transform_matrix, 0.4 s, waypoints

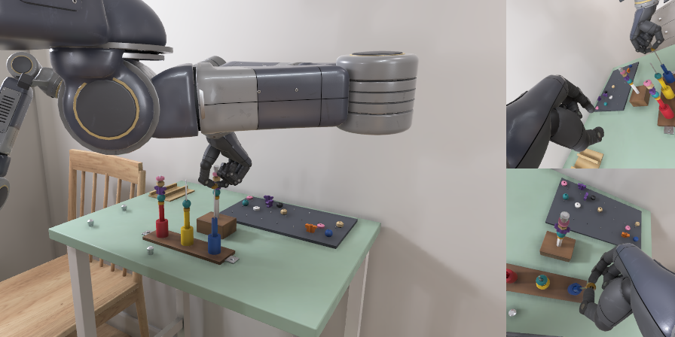R 379 -133 149, -21 24 -95, 93 -25 -26, 2, tips 18 34 106, 19 56 107, 7 45 63, -10 42 56, -22 42 51. L 400 183 242, 25 -36 -90, -51 74 -44, 14, tips 15 -27 125, 15 -68 126, 6 -44 74, -10 -40 66, -22 -39 60. Base. Camera -215 -558 391, 84 47 -26, 49 -87 2
right matrix: 0.295 0.933 -0.206 0.379 0.940 -0.245 0.237 -0.133 0.171 -0.263 -0.949 0.149; gripper: 0.002; thumb: 0.018 0.034 0.106; index: 0.019 0.056 0.107; middle: 0.007 0.045 0.063; ring: -0.010 0.042 0.056; little: -0.022 0.042 0.051
left matrix: -0.821 -0.512 0.252 0.400 -0.571 0.739 -0.357 0.183 -0.003 -0.437 -0.899 0.242; gripper: 0.014; thumb: 0.015 -0.027 0.125; index: 0.015 -0.068 0.126; middle: 0.006 -0.044 0.074; ring: -0.010 -0.040 0.066; little: -0.022 -0.039 0.060
base: 0.000 0.000 0.000

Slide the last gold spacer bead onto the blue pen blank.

right matrix: 0.302 0.931 -0.204 0.379 0.937 -0.251 0.241 -0.133 0.174 -0.265 -0.949 0.101; gripper: 0.000; thumb: 0.018 0.037 0.104; index: 0.019 0.051 0.105; little: -0.021 0.042 0.051
left matrix: -0.821 -0.512 0.252 0.399 -0.571 0.739 -0.357 0.184 -0.004 -0.437 -0.899 0.242; index: 0.015 -0.067 0.125; middle: 0.006 -0.043 0.074; little: -0.021 -0.039 0.060
